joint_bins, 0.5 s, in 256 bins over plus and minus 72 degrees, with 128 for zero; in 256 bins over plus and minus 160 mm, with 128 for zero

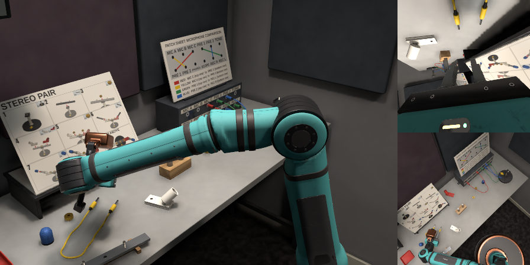R joints 11 9 102 -56 81 110, 669 -301 137, -20 -79 -58, 97 -25 1, 32. Base. Camera 497 719 790, -10 -89 -45, -99 11 0

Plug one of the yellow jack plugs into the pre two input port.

128 132 133 128 124 137 73 128 128 128
